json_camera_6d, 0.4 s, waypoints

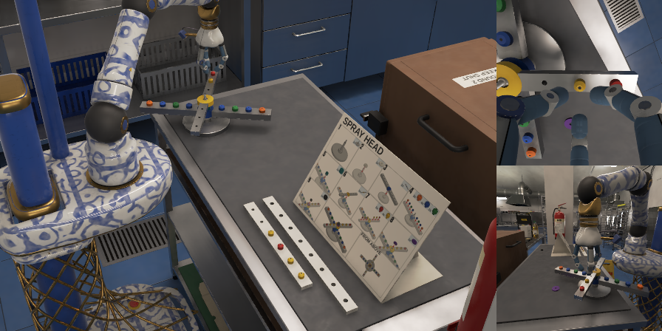R -128 -332 2136, -2 80 59, 60 -47 65, 27, tips 0 -21 146, 19 11 147, -18 11 146. Base. Camera 1206, 0 -79 -61
{"arm": {"position": [-0.128, -0.332, 2.136], "rotation": [-0.802, -0.365, 0.473, 0.597, -0.469, 0.651], "gripper": 0.027, "thumb": [0.000, -0.021, 0.146], "index": [0.019, 0.011, 0.147], "middle": [-0.018, 0.011, 0.146]}, "base": [0.000, 0.000, 0.000]}

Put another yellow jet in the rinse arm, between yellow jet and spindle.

{"arm": {"position": [-0.119, -0.319, 2.110], "rotation": [-0.802, -0.365, 0.473, 0.597, -0.467, 0.652], "gripper": 0.027, "thumb": [0.000, -0.021, 0.146], "index": [0.019, 0.011, 0.147], "middle": [-0.018, 0.011, 0.146]}, "base": [0.000, 0.000, 0.000]}
